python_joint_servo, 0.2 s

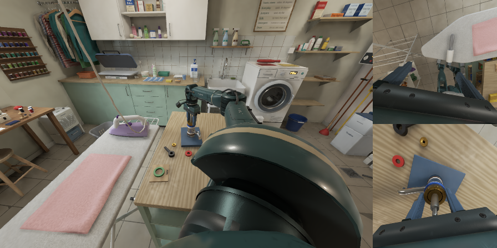R joints 79 74 -85 47 -89 84 -94, 409 -675 135, 0 0 -100, 92 -39 0, 50. L joints -24 137 37 88 132 -94 25, 436 321 427, 0 0 -100, 0 -100 0, 110. Torso joints 477. Base. Head -58 33. Camera 76 -76 565, 44 -71 -55, -85 -53 0
right.servo_j([1.378, 1.292, -1.477, 0.823, -1.546, 1.470, -1.640])
right.gripper.move(0.050)
left.servo_j([-0.417, 2.383, 0.651, 1.542, 2.296, -1.649, 0.435])
left.gripper.move(0.110)
torso.move(0.477)
base.move(0.000, 0.000, 0.000)
head.move(-1.017, 0.580)

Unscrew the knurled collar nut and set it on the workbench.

right.servo_j([1.369, 1.295, -1.461, 0.825, -1.554, 1.474, -2.129])
right.gripper.move(0.041)
left.servo_j([-0.416, 2.382, 0.651, 1.543, 2.296, -1.649, 0.436])
